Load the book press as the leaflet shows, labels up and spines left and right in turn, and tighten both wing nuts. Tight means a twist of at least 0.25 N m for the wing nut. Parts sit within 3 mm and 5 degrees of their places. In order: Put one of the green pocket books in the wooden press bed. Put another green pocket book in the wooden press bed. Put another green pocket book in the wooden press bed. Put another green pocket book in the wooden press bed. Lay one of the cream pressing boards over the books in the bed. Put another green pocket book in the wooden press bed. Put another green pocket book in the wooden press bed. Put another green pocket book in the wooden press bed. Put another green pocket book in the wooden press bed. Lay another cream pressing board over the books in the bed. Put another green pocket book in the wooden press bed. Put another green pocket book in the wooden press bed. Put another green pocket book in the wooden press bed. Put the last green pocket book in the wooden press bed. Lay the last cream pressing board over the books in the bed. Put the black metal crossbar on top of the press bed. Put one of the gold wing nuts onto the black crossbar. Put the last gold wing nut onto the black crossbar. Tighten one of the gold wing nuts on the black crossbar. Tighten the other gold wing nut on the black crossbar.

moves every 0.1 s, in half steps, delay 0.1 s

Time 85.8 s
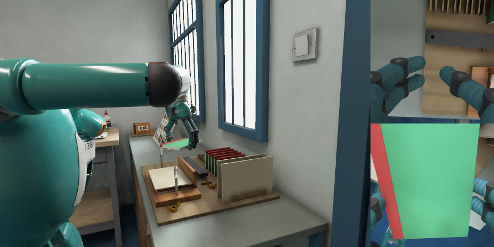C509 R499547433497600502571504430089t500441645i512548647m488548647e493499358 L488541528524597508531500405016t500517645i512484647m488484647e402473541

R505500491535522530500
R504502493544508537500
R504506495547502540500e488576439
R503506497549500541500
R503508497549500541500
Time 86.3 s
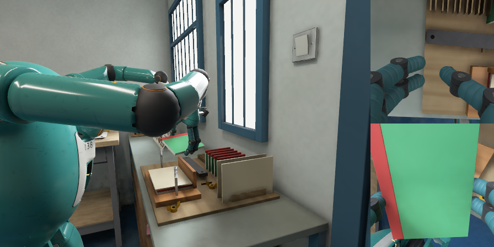C509 R499547433463581545552559438089t500441645i512548647m488548647e490515342 L488541528524597508531500405016t500517645i512484647m488484647e402473541

R501508496547500540500 L501498498500496500500t500504500i500496500m500496500
R501510498547500540500 L503496490500484500500t500506500i500494500m500494500
R498510499549500541500 L505490481500468500500
R498508499549500541500 L510484465500448500500
R498508499547500540500 L511480453500430500500
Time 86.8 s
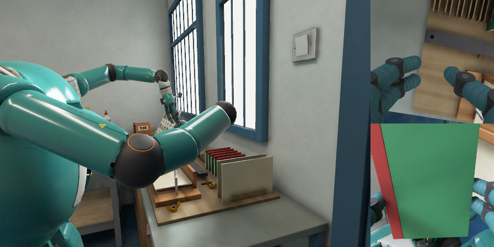C509 R499548433442539571525592470089t500441645i512548647m488548647e482536337 L489539524522597514553500415027t500523645i512479647m488479647e406472540

R498508501542500536500 L514476448500420500500
R498508501535500530500 L514474448500414500500
R498504501527500522500t500521501 L514474448500412500500e566478458
R498502501519500516500 L514474448498412499500e565478454
R498502501510500509500 L514474448498414499500e561482451
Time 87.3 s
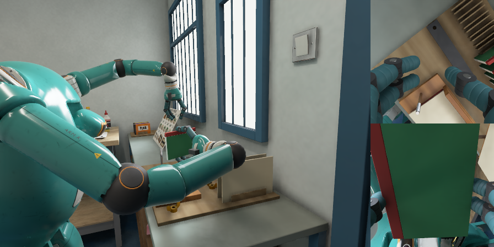C509 R499548433437501577500600499089t500441645i512548647m488548647e476547343 L492531510506597525598500479027t500523645i512478647m488478647e423467529

L514476448499414502500
L514474448499412502500
L514478450499414502500
L514476450500414500500
L514474450500414500500
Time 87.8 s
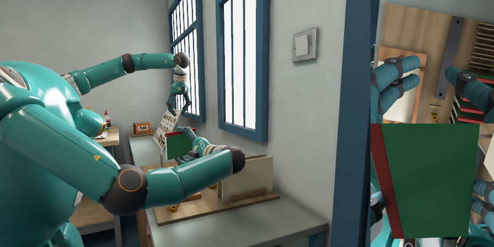C509 R498549433437499578499600501089t500441645i512548647m488548647e475548343 L496524496485597521582500557027t500523645i512478647m488478647e438465516

L515476446500414500500
L517480438500412500500
L523486423500410500500e533494447
L528494408500408500500
L531500396500410500500
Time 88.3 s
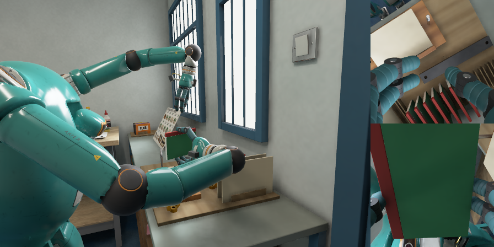C509 R498549433437499577499600501089t500441645i512548647m488548647e475548343 L501519476474597503511500599027t500523645i512478647m488478647e447464502

L532502391500412500500
L531504388500414500500
L529508394498420499500
L518520420498440499500
L506534448500462500500
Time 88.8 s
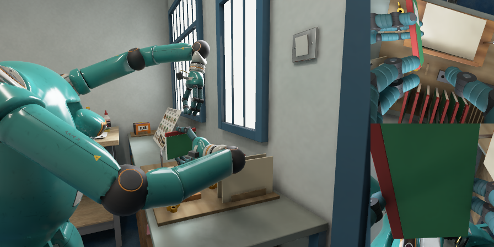C509 R498549433437499577499600501089t500441645i512548647m488548647e475548343 L509522447479597485442500581027t500523645i512478647m488478647e453465488

L499540473500482500500
L495536488498494499500
L497520497
hold
hold
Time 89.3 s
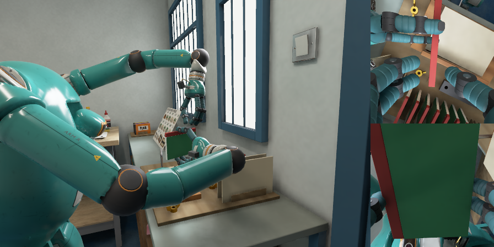C509 R498549433437499578499600501089t500441645i512548647m488548647e475548343 L508529443481597483435500576027t500523645i512478647m488478647e454468488

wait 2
L494514498500502500500t500499500i500501500m500501500
L489528495501504502500t500499500
L490534493501504502500t500496499i500504499m500504499
L491532493t500499500i500501500m500501500
L493526496
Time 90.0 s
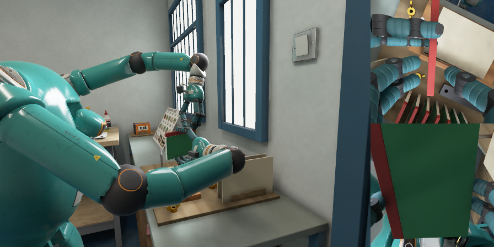C509 R498549433437499578499600501089t500441645i512548647m488548647e475548343 L506535442479596484437499577024t500521645i512480646m488480646e455470489

L495520496
L499512498
hold
L500500500
Lt500496500i500504500m500504500
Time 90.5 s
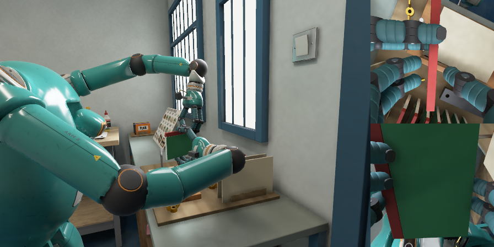C509 R498549433437499578499600501089t500441645i512548647m488548647e475548343 L505538441479596484437499577023t500521645i512481647m488480647e455471489

Lt500495500i500505500m500505500
Li500505500m500505500
Lt500495500i500505500m500505500
Lt500495500i500505500m500505500
Li500505500m500505500
Lt500495500i500506500m500505500
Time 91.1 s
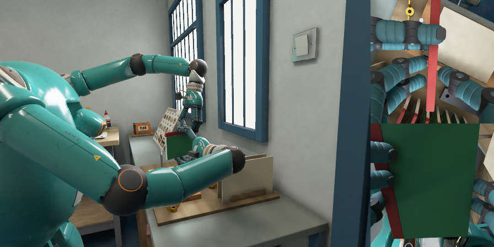C509 R498549433437499578499600501089t500441645i512548647m488548647e475548343 L505538441479596484437499577008t500513645i512488647m488488647e455471489

Lt500495500i500506500m500505500
Lt500495498i500505498m500504498
Lt500484492i500513494m500513494
Lt500474484i500521488m500520489
Lt500472482i500523487m500522488
Lt500472482i500524487m500523488
Lt500472483
hold
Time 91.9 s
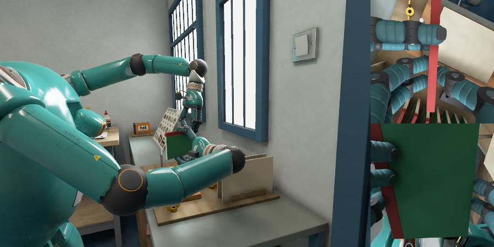C509 R498549433437499578499600501092t500440645i512549647m488549647e475548343 L505538441479596484437499577002t500510645i512490646m488490646e455471489

hold
Rt500511502i500492500m500492500
Rt500501500i500500501m500500501
Rt500499500i500502500m500502500
Rt500498500i500503500m500503500
Rt500497500i500503500m500503500
Rt500494500i500509500m500509500
Rt500493500i500513500m500513500
Rt500497500
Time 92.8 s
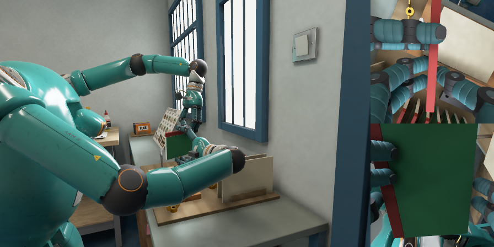C509 R498549433437499578499600501106t500434645i512557647m488557647e475548343 L505538442479597484437499577002t500510645i512490646m488490646e455471489

hold
Rt500502500
hold
Rt500501501
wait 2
R507500491
R519500478
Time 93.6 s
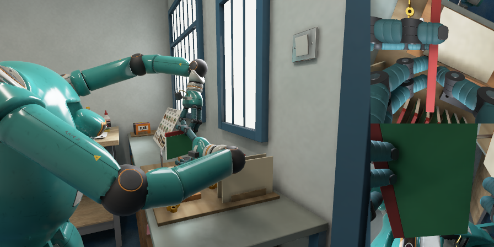C509 R498549433437499577499600501111t500435646i512563647m488563647e475548343 L505538441479597484437499577002t500510645i512490646m488490646e455471489

R530494467
R534484460
R536472454490500491500t500503500i500499500m500499500
R534466451473498478500t500511501i500492501m500493501
R529462454458498465500t500504500i500496500m500496500 L498498499500508500500
